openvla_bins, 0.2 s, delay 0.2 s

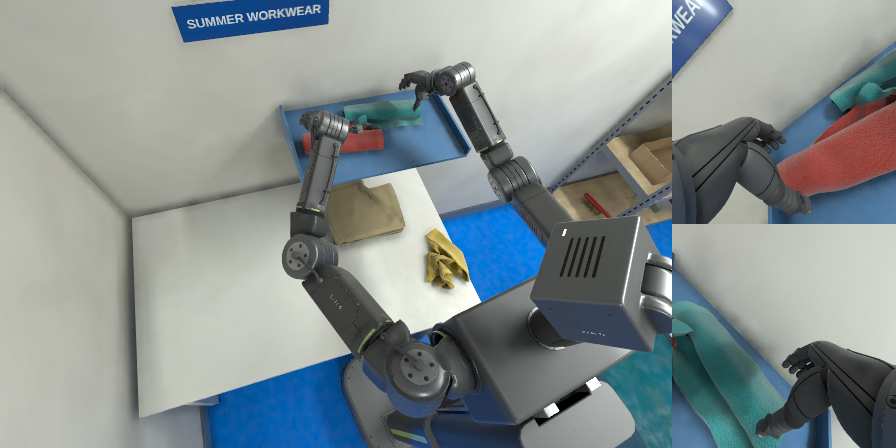R 224 -391 1071, -18 34 92, -43 -87 24, 71, tips 13 -2 105, 17 81 105, 3 81 105, -10 81 102, -23 81 90. L -50 -251 979, -9 30 95, 35 90 -26, 71, tips 12 3 104, 18 -81 106, 3 -81 105, -11 -81 102, -23 -82 89. Base. Camera 1214, 6 -47 -88

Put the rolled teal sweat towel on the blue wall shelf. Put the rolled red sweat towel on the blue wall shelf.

128 129 127 128 129 129 183 128 134 128 127 121 128 128 121 128 129 122 128 128 121 130 135 130 127 129 129 130 183 128 120 128 128 134 128 128 134 128 128 135 128 128 134 130 128 128 128
